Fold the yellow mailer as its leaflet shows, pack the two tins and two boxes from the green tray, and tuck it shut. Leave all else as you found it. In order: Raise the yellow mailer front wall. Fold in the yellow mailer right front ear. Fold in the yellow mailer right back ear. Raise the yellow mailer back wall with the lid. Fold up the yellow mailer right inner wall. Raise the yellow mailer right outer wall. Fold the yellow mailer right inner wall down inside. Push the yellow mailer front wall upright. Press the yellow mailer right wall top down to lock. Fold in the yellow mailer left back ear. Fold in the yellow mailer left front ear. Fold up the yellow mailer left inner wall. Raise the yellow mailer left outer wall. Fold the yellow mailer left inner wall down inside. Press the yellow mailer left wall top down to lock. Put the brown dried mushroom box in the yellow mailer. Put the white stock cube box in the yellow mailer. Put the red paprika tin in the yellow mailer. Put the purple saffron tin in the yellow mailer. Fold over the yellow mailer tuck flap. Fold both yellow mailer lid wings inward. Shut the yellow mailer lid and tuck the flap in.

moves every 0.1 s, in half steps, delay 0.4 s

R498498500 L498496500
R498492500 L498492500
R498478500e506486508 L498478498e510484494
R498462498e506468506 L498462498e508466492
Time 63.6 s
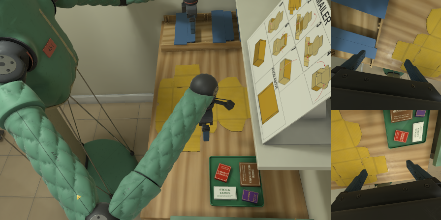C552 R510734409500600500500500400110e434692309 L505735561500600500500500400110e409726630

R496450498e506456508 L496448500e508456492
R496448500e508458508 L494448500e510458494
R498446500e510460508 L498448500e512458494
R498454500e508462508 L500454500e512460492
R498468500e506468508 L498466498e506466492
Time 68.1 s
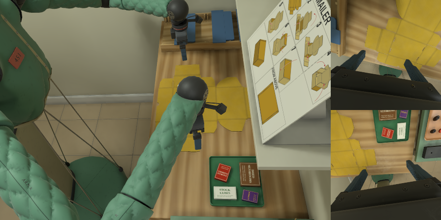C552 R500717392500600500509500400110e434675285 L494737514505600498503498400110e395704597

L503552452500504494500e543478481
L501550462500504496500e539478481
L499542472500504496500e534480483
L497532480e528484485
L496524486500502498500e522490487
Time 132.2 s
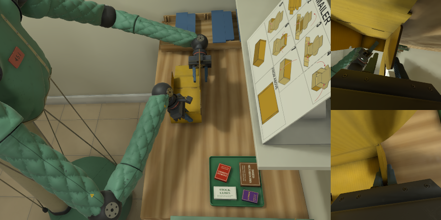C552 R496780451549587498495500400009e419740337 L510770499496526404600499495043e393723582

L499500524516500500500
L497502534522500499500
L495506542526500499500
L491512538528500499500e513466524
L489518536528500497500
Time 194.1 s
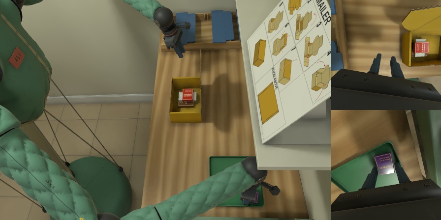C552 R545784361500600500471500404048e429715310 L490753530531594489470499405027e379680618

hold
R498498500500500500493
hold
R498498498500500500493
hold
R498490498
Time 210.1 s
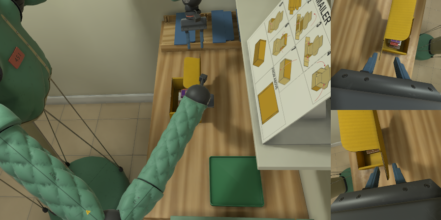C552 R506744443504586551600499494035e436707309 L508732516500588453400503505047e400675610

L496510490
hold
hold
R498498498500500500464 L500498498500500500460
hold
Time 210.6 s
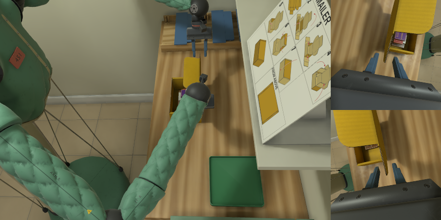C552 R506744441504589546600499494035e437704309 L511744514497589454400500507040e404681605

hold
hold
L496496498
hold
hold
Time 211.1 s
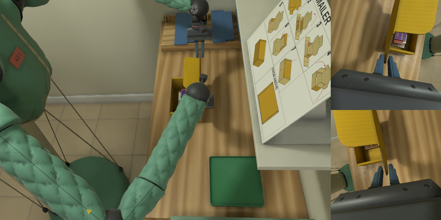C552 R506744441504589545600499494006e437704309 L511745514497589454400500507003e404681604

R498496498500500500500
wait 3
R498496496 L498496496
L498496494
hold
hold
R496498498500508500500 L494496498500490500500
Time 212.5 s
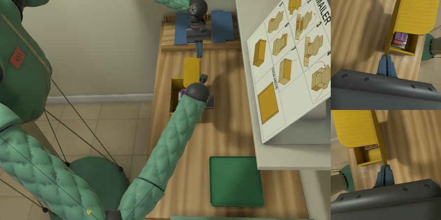C552 R506744441505589545599499490002e437704308 L510745514500589454400501501002e403681605

R482500505502538498500 L482498493500464498500
R482500507502538498500 L482498493500462498500
R482500509502536496500 L482498491498464498500
R482500509502536496500 L480500491498464496500
R482500511502536496500 L480500489498464496500
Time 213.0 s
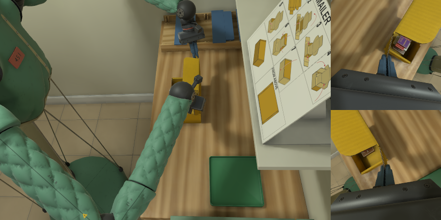C552 R502745442521589541591498458002e432709307 L506745513516588456405502469002e396680610

R482500511502536494500 L482500489498464496500
R484502510502536494500e495532534 L482500487498464496500
R484502512504536494500e495532538 L482500487496466496500
R484504514504536492500 L484502484496466494500
R484504514504536492500 L484502484496464494500
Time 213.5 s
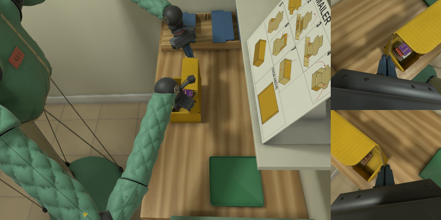C552 R497745444538587532570496429002e428717311 L501745511534587464422505438002e388681614

R484504514504534492500 L483502482494464494500
R486504514506536492500 L483502482494464492500e500532484
R486506514506534492500 L485502482494468492500
R488506516506534492500 L485502482494466492500
R488506516506534490500 L487504482492466492500
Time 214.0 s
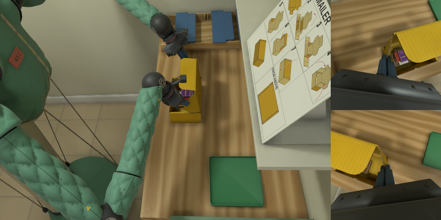C552 R493746448553583518541494409002e425726320 L497746508550583475448506414002e384687613

R488506514508534490500e489530550 L487504480492468490500
R488508516508534490500 L487504480492466490500
R490508514508530488500 L489506482490470488500
R484514508505518478500 L486512488491482478500
R478522505501506470500 L478520495497496470500
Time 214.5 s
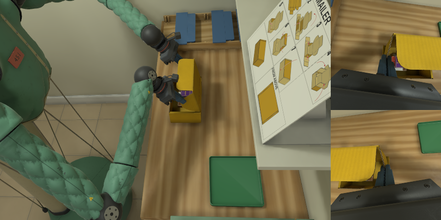C552 R491747452563577502507497400002e420737333 L494748504562578490480503402002e381697609

R474528501499498464500e477506481 L476524499499502464500
R476528499497496464500e481504477 L478524499499504464500
R480530497495494464500e481504479 L480528499501504462500
R484532496495494464500e483502482 L484528500501506464500
R488528498495494470500 L488524500501506470500
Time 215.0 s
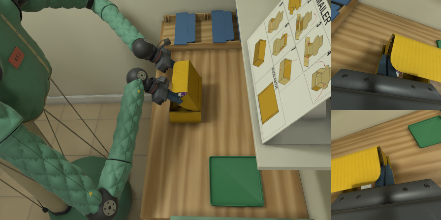C552 R487751455578563493489502401002e415744340 L490752502578563498499498400002e374709604

R490522498495496478500 L490518498501504478500e472522489
R492514498498498488500 L492510498502502488500
L496502496
hold
R498502500
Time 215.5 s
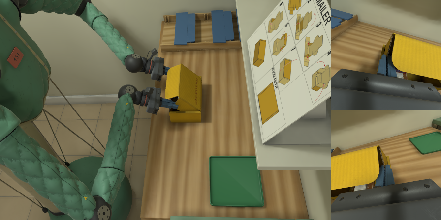C552 R483758455594535494493501400002e410744334 L486759503593535494494499400002e358717603

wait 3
R498502500500498502514
hold
L498498498
hold
R486492498
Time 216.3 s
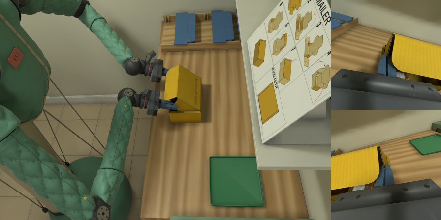C552 R482759455595531494494500400002e409745334 L485760503595531494494499400002e356719602

R466486499
R440478500500502502500e486510504
R418466500500502504500e482512507
R426458500500500514494e486510506
R458456495501500526500e498504508
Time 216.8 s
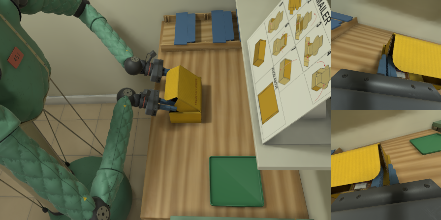C552 R480759455595532495494500400016e408745333 L485760502594532494493500400002e356719602

R488458490503500534492e510500512
R498458490503500538500e516498516
R502458490501500538494
R506460492501500536500
R518468501503502536500
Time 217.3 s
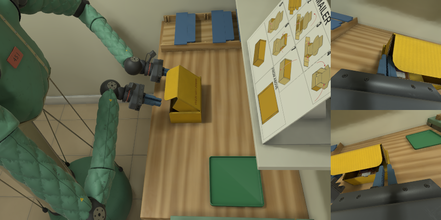C552 R465750455589545495494500400006e404747334 L485760503594532494494500400002e356719602

R536476515503502536500e536498555
R551480523503500536500e544492563
R561484528503500538500e546490571
R563488532503500538500
R563492532501500538500
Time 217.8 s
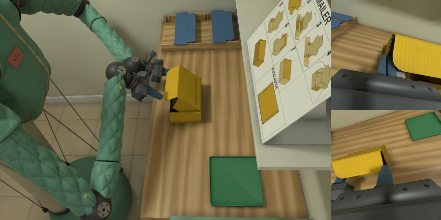C552 R468740454568574496494500400000e409747341 L485760503594532494494500400002e356719602

R555508530501500532500
R539532525503500524500
R525538517502500516500 L498496496498500498514
R512530510500500510500
R506518504500500504500 L488492498
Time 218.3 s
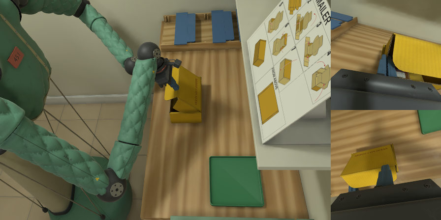C552 R486738463537593498494500400000e420745359 L485760503594533494494500400002e356719602

L470486501
L446478502500500500500
L426472500e467474527
L432458490500500502493
L463440473500500508500
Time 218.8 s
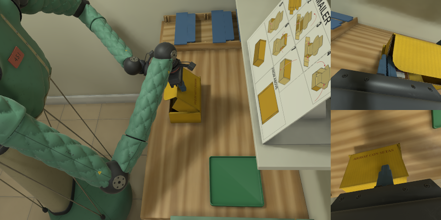C552 R491746467526597498494500400000e421745367 L484759503595532494494499400002e355719603

L495436462502500512490
L515444462502500512500e556500490
L519456469500502510495
L513468478500502506500
L506482486500500504500
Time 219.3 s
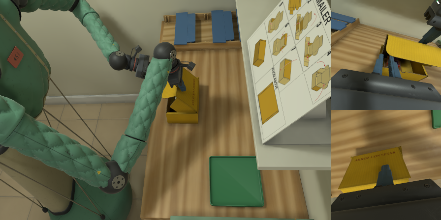C552 R491746467526596498494500400000e421745367 L470748500593536494494499400006e350713608

hold
hold
R498498498
hold
hold
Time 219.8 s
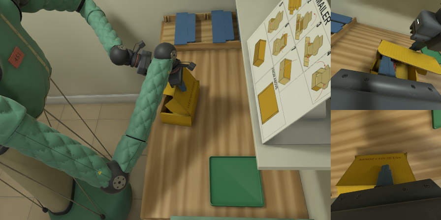C552 R491746467526596498494500400000e421745367 L473740494590543494493499400000e360714605

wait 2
L488492498
L478486499
L474484501
L476486501
R494500500 L484490498
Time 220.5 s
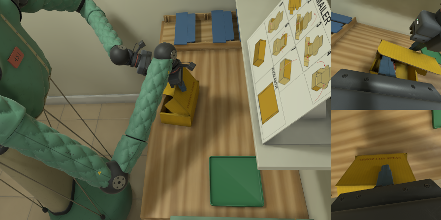C552 R491746467526596498494500400000e421745367 L473740494590543494493499400000e360714605

R490502502500500498500 L494496496
R486504502500500496500
R486506500500500494500
R486506500 L500502494500508500500
R486506498498500496500 L504508492500518500500
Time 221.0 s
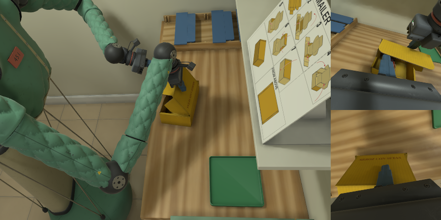C552 R491746467526596498494500400000e421745367 L468737494590543494493499400000e357712607

R488506500498500496500 L506510492500522498500
R490508500500500496500 L506506492500520498500
R492504500500500498500 L504502492500512500500
R492504498
hold
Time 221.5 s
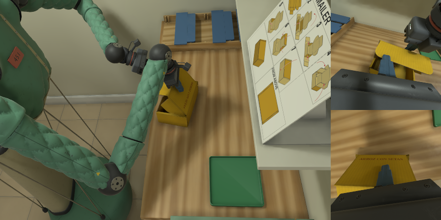C552 R488748468531595498494499400000e419746366 L469739494590543488487499401000e357710609

hold
hold
hold
hold
R496500500 L492492498500500498510e502490506
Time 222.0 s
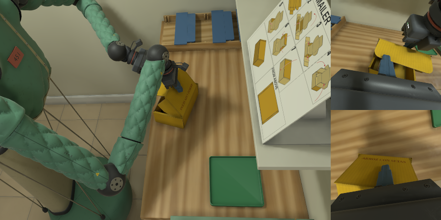C552 R487749468533594497493499400000e419747365 L469740493588543480478499403000e356707611

R498496500500500500500 L482488503500502498514
L484498516502506502500
L493512530502512506522
L505520534504516506500
L515528536504516506507
L525530527504514506500
L531530517502512506500
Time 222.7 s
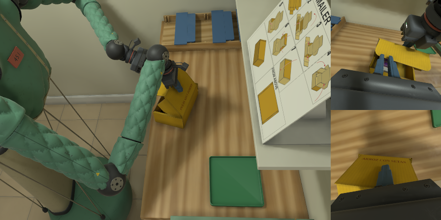C552 R487749468533594497493499400000e419747366 L467740495587543478476500403014e355703614

L536528499
L540526487
L535522481502500500500
L528514485
R498496498 L522512487e530512487
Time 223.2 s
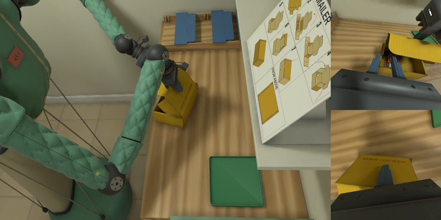C552 R487748468533594497493499400000e419747366 L472748503581549468463501407030e355693619

L518510491e524508491
L512504492
L506502494
hold
L500498498
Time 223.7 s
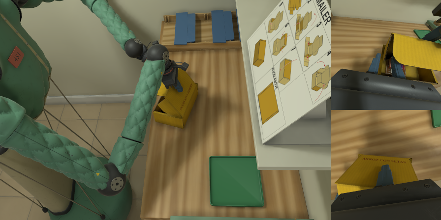C552 R487748468533594497493499400000e419747366 L481754500581549468462502407030e362699615

L498498498500500500470
hold
hold
hold
R500496496
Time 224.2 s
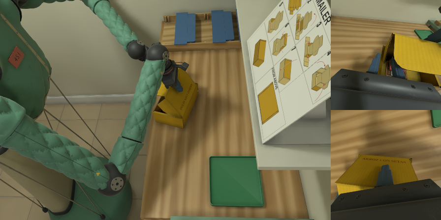C552 R487748468533594497493499400000e419747366 L484755499581549468462502407030e363700613

R504484488500496500500e516488490
R505470474500492498510e519484477
R495462452500496492508
R476462437500500488513
R462470429500506484500
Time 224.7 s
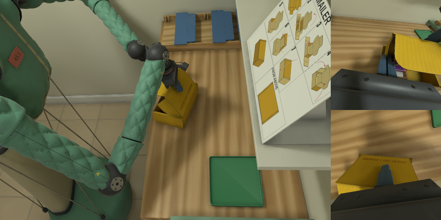C552 R487748468533594497493499400000e419747365 L484755499581549468462501407002e363700613

R452480427499512480514
R446486434499514476500
R442492442499512474505e462504437
R439504466497506472500e464502443
R436516490497498470504e465504457
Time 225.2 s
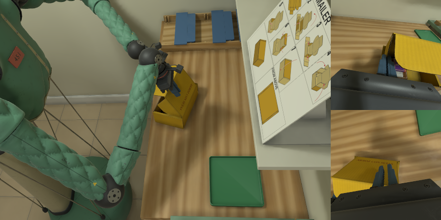C552 R484740455541591497495499400013e417745352 L484755499581549468462502407002e363700613

R432522502497494468500e465506463
R436524508495494468503e469506473
R447526520495498466500e476510495
R463524533495502468500e487514518
R483522542493504474500e501516542
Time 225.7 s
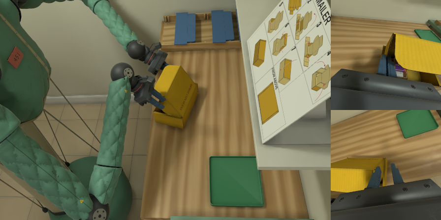C552 R468740444563578493488501401029e406747335 L484755499581550468462502407002e363700614

R499518544493508480500e508516554
R503512536496508486500e499516550
R501504522498504492500e489516534
R500502508e491510518
hold
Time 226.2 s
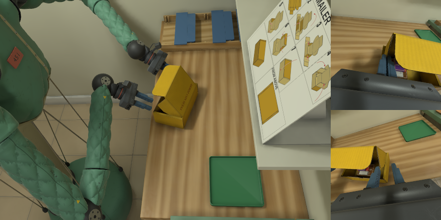C552 R456747451582556490489499401032e400750336 L484755499581549468462502407002e364700613

R498496496
hold
hold
hold
hold
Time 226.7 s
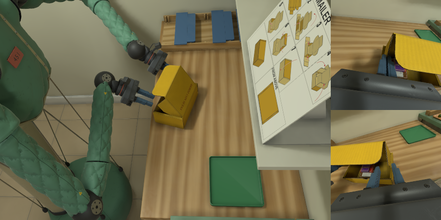C552 R457749457586550485484497401032e398753343 L484755499581549468462502407002e364700613

R506502496500504498500e490508510
R516508492500510498497e477516519
R524516489500514500500e465522529
R530518487500518500500e455526537
R526516487500516498500e453528539
R522512489500512498500e457524533
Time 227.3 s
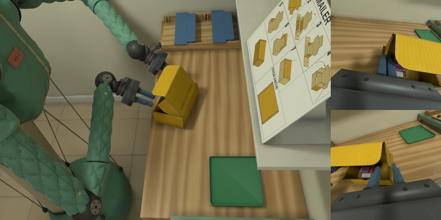C552 R458750456586549483482497402032e397754344 L484755499581549468462502407002e364700613

R516508492e475514523
R510504494502504500500e494504512
hold
hold
R498498498500500500471
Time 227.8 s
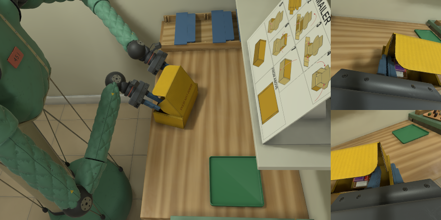C552 R466755453583549472469497405029e385761352 L484755499581549468462502407002e364700613

hold
hold
hold
hold
hold
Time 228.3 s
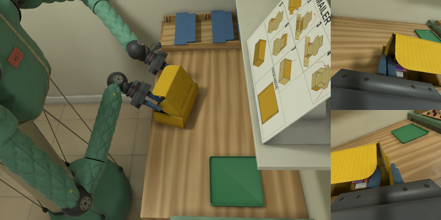C552 R466755453582549471468498405025e384761353 L484755499581549468462502407002e364700613

R500498504504506496500e477512531 L498498494496494500500
R500500506508514494500e453522549 L496500492490490500500
R494504506504510490500 L492504494490492494500
R492508504498502486500 L492508496492496488500
R494514500493498482500 L492514498493498482500
R498518500493496480500 L492516500493500480500
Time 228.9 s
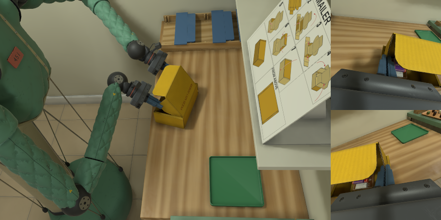C552 R467755453582549470466499406002e382763355 L484755499581549469464501407002e363701613

R502516500491492480500 L494516504495498480500
R510514500492488484500 L496514506497494482500
R522512499494482486500 L498512510500490486500
R534508499494478490500 L502508510500486490500
R540504499496476496500 L504504510502480496500e493530474
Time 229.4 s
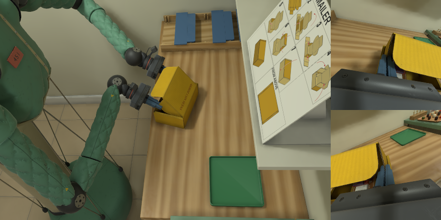C552 R466759455587536466463503407002e377764356 L482758499588536469468497405002e353712608

R544500501500476498500 L504500508502478500500e505524478
R542498503500478500500 L506498508500480502500e507522480
R536498503500482500500 L504498506500482502500e505522480
R526498501500486500500 L502498504500488502500
R516498502500492500500 L500498500500492502500
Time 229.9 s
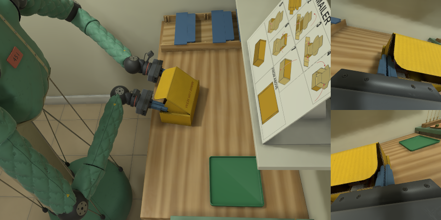C552 R473762455595525480479500402002e383760346 L483762502595525480479500402002e344724600

R506498502500496500500
L498498498
hold
hold
hold
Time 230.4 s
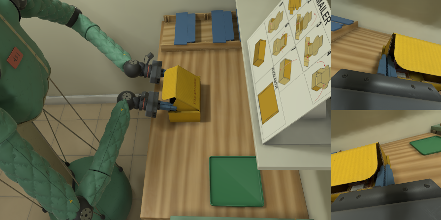C552 R481762456597525494494500400002e389756339 L484762504597525494494500400002e344729596

hold
L498498498500500500500
hold
hold
R498496498500500500514
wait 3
R496496498
R478492499
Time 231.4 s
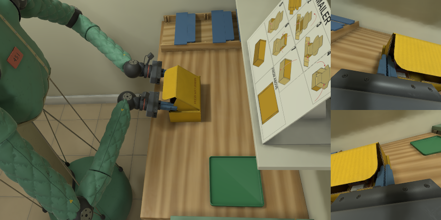C552 R482762456597524494494500400002e389756339 L484762504597525495495500400002e344729595

R456486499e490504496
R432480500500500502500e480506495
R420472500500498506495e470508497
R440466494501498518500e480506497
R472462485501498528493e500500498
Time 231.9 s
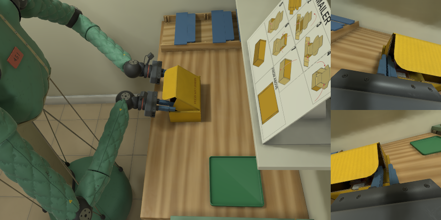C552 R479761456597524494494500400016e388756339 L484762504597525495494500400002e344729595

R489462482503496534500e510496500
R497462482503496534500e516496504
R499464482503496534500e520496507
R499462482503496534492e524496513
R506466490503496534500e531498525
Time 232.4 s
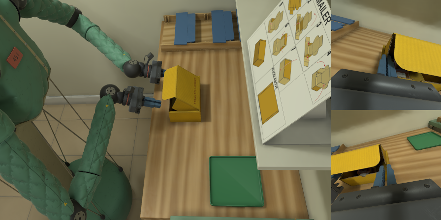C552 R464753454592540497497500400008e383757337 L484762504597525495494500400002e344729595

R518472501503496534500e537500541
R536476517503498534500e548498561
R551480531503500534500e558496578
R557484536503500534500e560492582
R557486536503500534500
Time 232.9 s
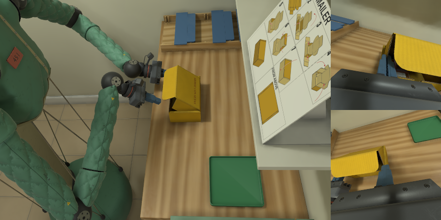C552 R466744451574567502500503400000e388756339 L484762504597525495494500400002e344729595

R557490538503500534500
R553500538503498532500
R541518535503498526500
R527534529503500518500
R515532520502500510500
